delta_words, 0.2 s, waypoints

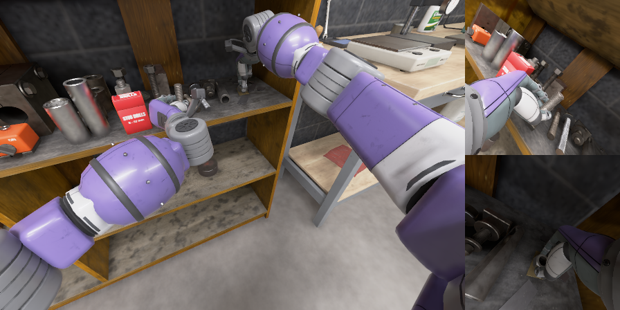R 34 279 683, -1 100 2, -18 -2 98, 15, tips 14 26 124, 15 68 125, 6 45 63, -10 44 56. L -152 242 484, 12 25 96, 99 9 -15, 13, tips 16 -27 124, 25 -56 126, 7 -55 126, -11 -44 55. Head -36 42. Camera 1082, 0 67 74, 100 0 0

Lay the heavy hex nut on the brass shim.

R down 1 close 15t502510498i502488497m500500500r500500500 L right 0 tipaway 0 close 13t500482494i498507497m498510495r500500500
